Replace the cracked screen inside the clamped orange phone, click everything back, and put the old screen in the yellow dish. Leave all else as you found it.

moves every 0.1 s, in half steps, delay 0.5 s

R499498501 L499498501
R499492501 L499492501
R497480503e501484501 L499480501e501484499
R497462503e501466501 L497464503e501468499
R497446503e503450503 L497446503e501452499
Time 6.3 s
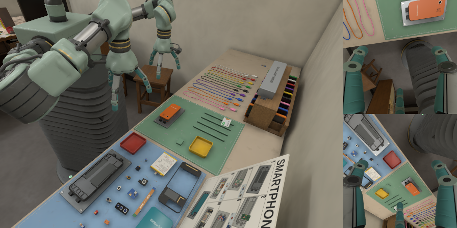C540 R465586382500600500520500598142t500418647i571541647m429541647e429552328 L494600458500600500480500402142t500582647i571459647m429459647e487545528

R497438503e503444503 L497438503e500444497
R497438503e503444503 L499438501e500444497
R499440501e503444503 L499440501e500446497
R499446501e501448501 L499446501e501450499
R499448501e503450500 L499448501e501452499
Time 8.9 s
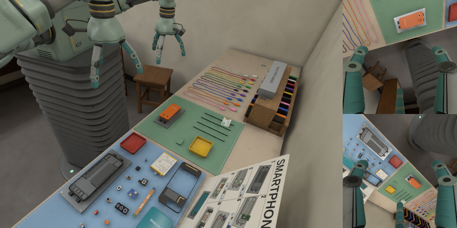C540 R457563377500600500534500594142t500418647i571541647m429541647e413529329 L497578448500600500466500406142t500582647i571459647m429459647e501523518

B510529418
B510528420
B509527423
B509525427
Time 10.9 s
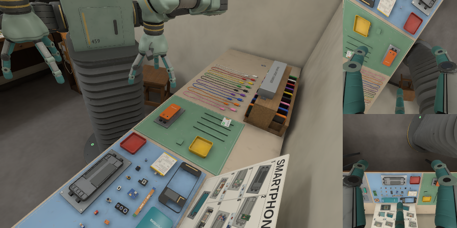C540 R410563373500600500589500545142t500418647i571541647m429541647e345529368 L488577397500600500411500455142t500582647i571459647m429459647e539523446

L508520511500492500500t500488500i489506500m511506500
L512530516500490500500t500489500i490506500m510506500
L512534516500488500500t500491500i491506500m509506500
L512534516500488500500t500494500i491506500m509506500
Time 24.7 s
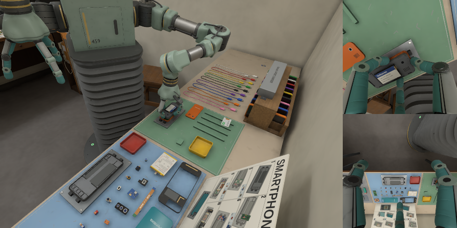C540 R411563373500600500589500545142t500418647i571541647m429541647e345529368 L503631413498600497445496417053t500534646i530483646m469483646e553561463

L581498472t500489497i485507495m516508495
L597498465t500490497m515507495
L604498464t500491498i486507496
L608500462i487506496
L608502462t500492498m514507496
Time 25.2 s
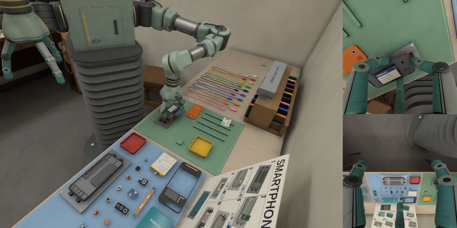C540 R410563373500600500589500545142t500418647i571541647m429541647e345529368 L506631412498600497445496417054t500534646i530482646m469483646e554561464

L593510466
L573518474
L540526487
L517526495
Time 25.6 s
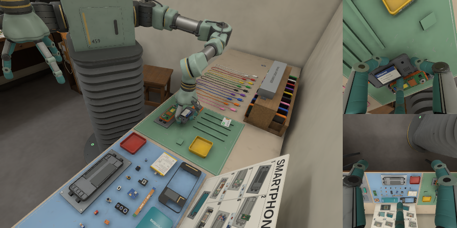C540 R411563373500600500589500545142t500418647i571541647m429541647e345529368 L523631405498600497445496417055t500535646i530482646m469482646e556559468

L501518501
L500506503t500494498i491504497m510505497
Lt500498499i497501499m504502499
Lt500501500i501500500m499500500
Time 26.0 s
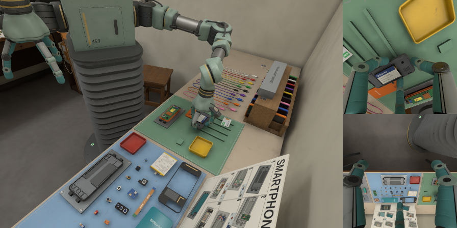C540 R411563373500600500589500545142t500418647i571541647m429541647e345529368 L538634399497600497445496417055t500535646i530482646m469482646e556559468

Lt500502500i501499500m498499500
Lt500503500i502499500m497498500
Lt500504500i503498500m497498500
Lt500505500i504497500m497498500
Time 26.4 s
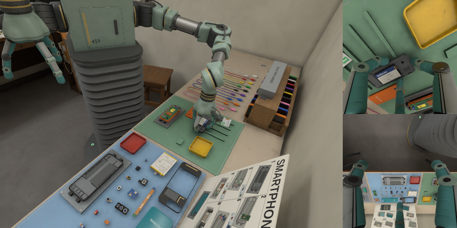C540 R411563373500600500589500545142t500418647i571541647m429541647e345529368 L540637399498600497445496417055t500535646i531482646m468482646e556561468

hold
hold
hold
hold
hold
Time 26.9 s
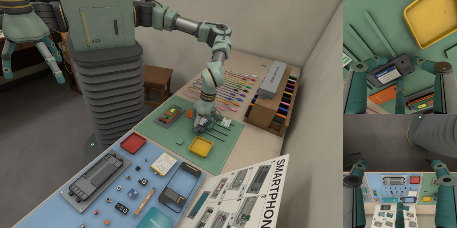C540 R411563373500600500589500545142t500418647i571541647m429541647e345529368 L540637399498600497445496417064t500540646i534480646m465480646e556561468

L499492501
L499484501i501500501
L499476501
L499470501
L499456501
L499444501
L499454501
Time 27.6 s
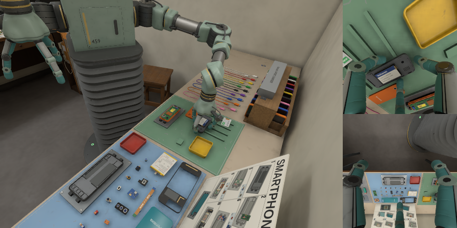C540 R411563373500600500589500545142t500418647i571541647m429541647e345529368 L540636399498600497445496417069t500542646i536479646m463479646e556561468

hold
hold
L500496503
hold
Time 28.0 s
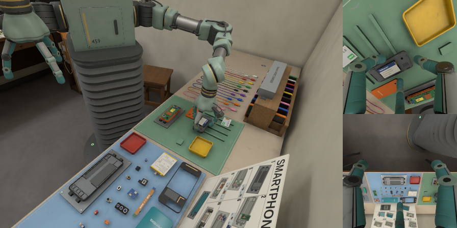C540 R411563373500600500589500545142t500418647i571541647m429541647e345529368 L540631399498600497445496417069t500542646i537478647m463479646e556558468

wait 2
Lt500503501i502499500m498498501
L499498501t500512503i510494502m490494503
Lt500524503i522488502m478487503
Lt500529501i528484500m472483500
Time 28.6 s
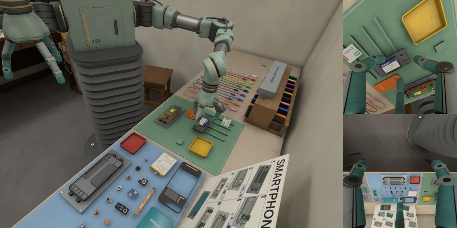C540 R411563373500600500589500545142t500418647i571541647m429541647e345529368 L540626399498600497445496417069t500542646i537478647m463479646e556555469

Lt500524498i523487497m476486497
Lt500517497i513492497
hold
Lt500503499
hold
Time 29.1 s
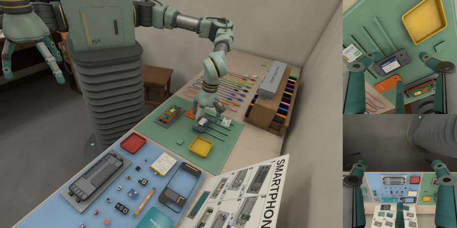C540 R411563373500600500589500545142t500418647i571541647m429541647e345529368 L540627399498600497445496417105t500561650i553470650m448470650e556555469

L494498506t500487500i493504500m507504500
L490498513t500487500i490506500m510506500
L486498517t500489500i490506500m510506500
L483498519t500494499i491505499m509506499
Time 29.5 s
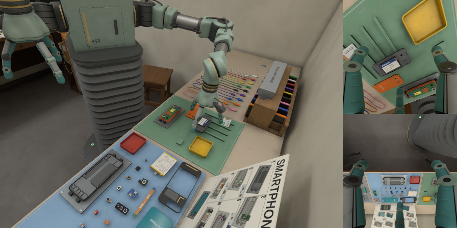C540 R411563373500600500589500545142t500418647i571541647m429541647e345529368 L540627399498600497445496417142t500582647i570459647m429459647e556555469

L481498521t500495500i491505500m510506500
L483498522t500495500i490506500m510506500
L483498522503500500500t500495500i490506500m511506500
L481498521t500493500i490506500m510506500
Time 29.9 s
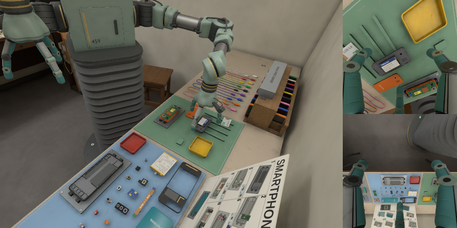C540 R411563373500600500589500545142t500418647i571541647m429541647e345529368 L539627400498600497445496417127t500570647i562464647m438464647e557555469

L481498521t500492500i490506500m510506500
L483498519t500492500i490506497m510506496
L481498521t500492500i490506493m511506492
L481498521t500492500i489506489m511506488
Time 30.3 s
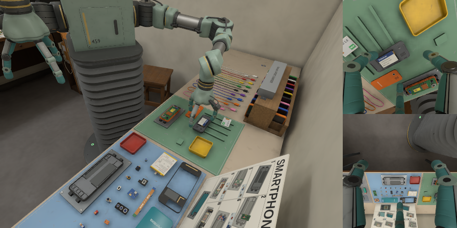C540 R411563373500600500589500545142t500418647i571541647m429541647e345529368 L536627403498600497445496417104t500563647i551471647m449471647e557555472

L481498521t500491499i489506489m510506490
L481498521t500488493i490506493m510505494
L483498519t500488490i491505497m509505498
L481498521501500499500t500488488i491505499m510506499
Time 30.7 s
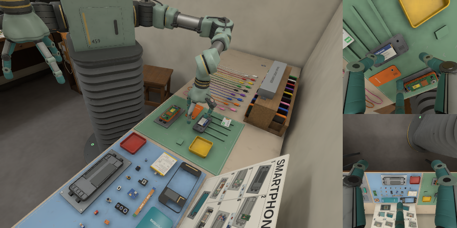C540 R411563373500600500589500545142t500418647i571541647m429541647e345529368 L533627407498600498445497417078t500554647i538478645m463479644e558555473

L481498521t500489492i490506499m509506499
L481498521t500492496i495503500m505503500
L483498519t500494499i496503500m504502500
L481498521t500495500
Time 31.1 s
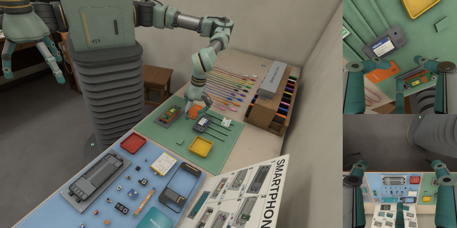C540 R411563373500600500589500545142t500418647i571541647m429541647e345529368 L530627410498600498445497417048t500540643i525486633m476486633e558556475

L481498521t500495500i498501500
L481498521t500493500
L481498521t500494500
L481498521501500499500t500495500
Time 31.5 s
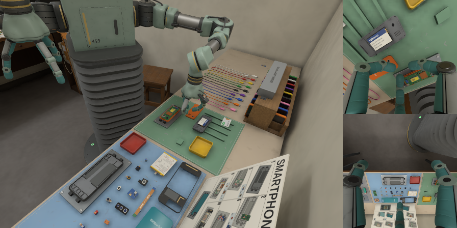C540 R411563373500600500589500545142t500418647i571541647m429541647e345529368 L527627413499600499445498417026t500527633i515491633m485491633e559556476

L483498522t500497498i495503497m505503497
L483498522t500498500i500500499m500500499
L483498519i501499500m499499500
L481498521
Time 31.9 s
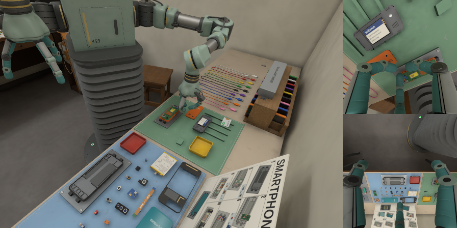C540 R411563373500600500589500545142t500418647i571541647m429541647e345529368 L524627417499600499445498417018t500520633i513492633m487492633e559556478

L481498521
L481498521
L483498519
L481498521
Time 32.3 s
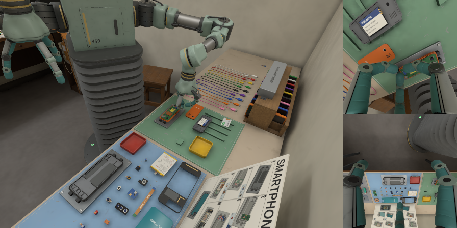C540 R411563373500600500589500545142t500418647i571541647m429541647e345529368 L521627420499600499445499417012t500516632i512493631m488493631e559556479

L481498521501500499500
L481500521
L486502517
L490508510
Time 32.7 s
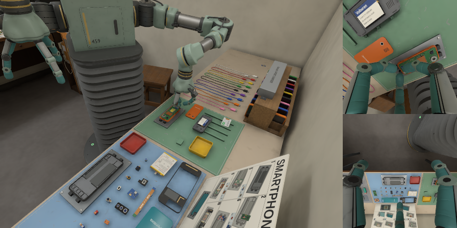C540 R411563373500600500589500545142t500418647i571541647m429541647e345529368 L518627424499600499445499417015t500515633i513492632m487492632e560557480

L496512504
L499516501
L499514501
hold
